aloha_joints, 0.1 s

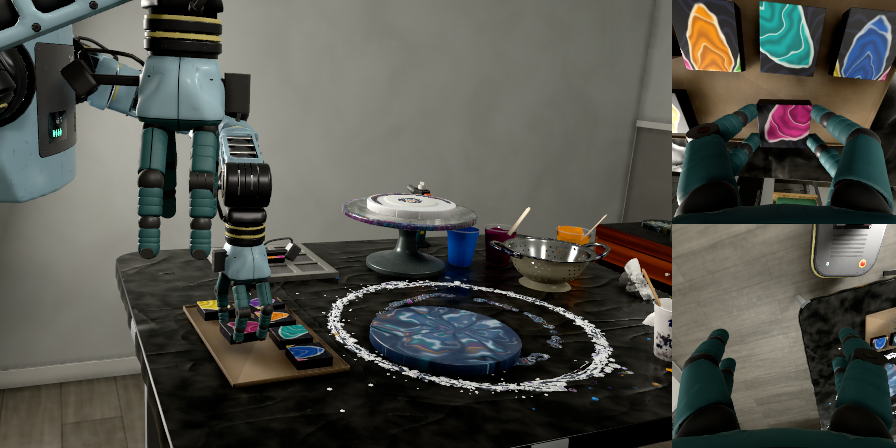R joints -57 80 84 121 99 -115 -67, 319 -429 308, 0 0 -100, 0 100 0, 112, tips 19 -66 131, 19 66 131, -19 66 131, -19 -66 131. L joints 73 19 -98 102 -109 80 15, 377 3 42, 0 0 -100, 33 -94 0, 51, tips 19 34 131, 19 -34 131, -19 -34 131, -19 34 131. Torso joints 680. Base. Camera 365 -987 440, 15 96 -23, 99 -14 6
[1.269, 0.331, -1.715, 1.773, -1.905, 1.400, 0.257, 0.46, 0.019, 0.034, 0.131, 0.019, -0.034, 0.131, -0.019, -0.034, 0.131, -0.019, 0.034, 0.131, -0.997, 1.400, 1.465, 2.109, 1.736, -2.013, -1.161, 1.00, 0.019, -0.066, 0.131, 0.019, 0.066, 0.131, -0.019, 0.066, 0.131, -0.019, -0.066, 0.131, 0.680, 0.000, 0.000, 0.000]

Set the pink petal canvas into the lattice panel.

[1.297, 0.409, -1.669, 1.833, -1.868, 1.443, 0.377, 0.33, 0.019, 0.028, 0.130, 0.019, -0.023, 0.130, -0.019, -0.023, 0.130, -0.019, 0.023, 0.129, -0.997, 1.401, 1.465, 2.109, 1.737, -2.013, -1.160, 1.00, 0.019, -0.066, 0.131, 0.019, 0.066, 0.131, -0.019, 0.066, 0.131, -0.019, -0.066, 0.131, 0.680, 0.000, 0.000, 0.000]
